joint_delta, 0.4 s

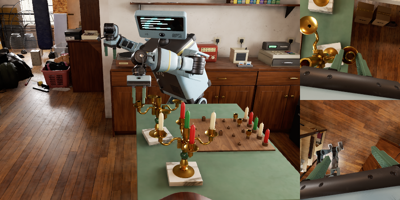R joints 157 83 -91 127 -63 115 -130, 320 -388 234, 0 0 -100, 0 -100 0, 110. L joints -40 136 81 69 77 -93 -110, 658 428 213, 26 33 -91, 74 -67 -3, 33. Torso joints 365. Base. Camera 1362 1376 702, -58 -72 -38, -78 63 1

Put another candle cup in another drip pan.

R499501499501499498500500 L545529526435505443450500 T501 B500500500
